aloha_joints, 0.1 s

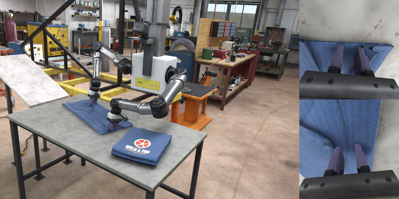R joints 43 117 -107 137 36 -33 -21, 119 -504 31, 15 -6 -99, -93 34 -16, 26. L joints 71 8 -100 104 60 -81 -10, 398 -75 26, 15 -6 -99, 93 -34 16, 26. Torso joints 320. Base. Camera 1614 826 762, -84 -44 -32, -48 87 7
[1.239, 0.142, -1.749, 1.809, 1.041, -1.409, -0.177, 0.28, 0.756, 2.037, -1.871, 2.390, 0.636, -0.573, -0.366, 0.28, 0.320, 0.000, 0.000, 0.000]

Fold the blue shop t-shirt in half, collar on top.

[1.234, 0.139, -1.740, 1.799, 1.101, -1.427, -0.197, 0.28, 0.692, 2.028, -1.815, 2.385, 0.731, -0.574, -0.421, 0.28, 0.320, 0.000, 0.000, 0.000]
